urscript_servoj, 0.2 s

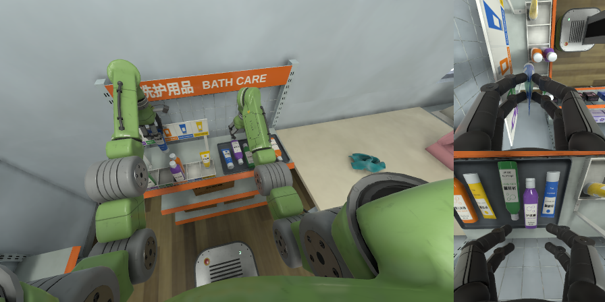R joints 1 11 61 43 135 128 43, 632 -203 191, 21 0 -98, -1 100 0, 55, tips 18 -36 147, 18 36 147, -18 36 147, -18 -36 147. L joints -1 28 78 9 63 -152 60, 607 187 299, 0 0 -100, -100 7 0, 5, tips 18 10 146, 18 -11 146, -18 -11 146, -18 10 146. Torso joints 805. Base. Camera 108 -15 780, 58 -13 -80, -21 -98 0
servoj([0.0129, 0.1921, 1.0610, 0.7449, 2.3485, 2.2366, 0.7520]) # right
rq_move(143) # right
set_thumb([0.018, -0.036, 0.147]) # right
set_index([0.018, 0.036, 0.147]) # right
set_middle([-0.018, 0.036, 0.147]) # right
set_ring([-0.018, -0.036, 0.147]) # right
servoj([-0.0203, 0.4818, 1.3624, 0.1506, 1.1062, -2.6494, 1.0552]) # left
rq_move(245) # left
set_thumb([0.018, 0.010, 0.146]) # left
set_index([0.018, -0.011, 0.146]) # left
set_middle([-0.018, -0.011, 0.146]) # left
set_ring([-0.018, 0.010, 0.146]) # left
set_torso([0.805])
set_base([0.000, 0.000, 0.0000])

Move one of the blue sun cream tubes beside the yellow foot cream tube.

servoj([0.0134, 0.1932, 1.0670, 0.7420, 2.3442, 2.2445, 0.7467]) # right
servoj([-0.0862, 0.5524, 1.3016, 0.1683, 1.1756, -2.7285, 1.2060]) # left
rq_move(255) # left
set_thumb([0.018, 0.001, 0.142]) # left
set_index([0.018, 0.003, 0.139]) # left
set_middle([-0.018, 0.006, 0.139]) # left
set_ring([-0.018, -0.006, 0.139]) # left
set_torso([0.803])
set_base([0.000, 0.000, 0.0001])
